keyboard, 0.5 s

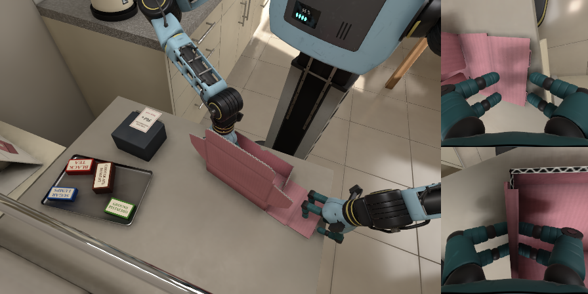R 35 650 435, 0 100 0, 79 0 -62, 3, tips 19 -10 105, 19 9 104, -19 10 105, -19 -10 105. L 292 653 234, -29 93 23, 73 38 -57, 40, tips 18 28 113, 19 -28 113, -19 -28 113, -19 28 112. Base. Camera 666, 4 81 58, 100 -5 0

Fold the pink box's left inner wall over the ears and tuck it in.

R> x3 L> a7 f5 w10 x1
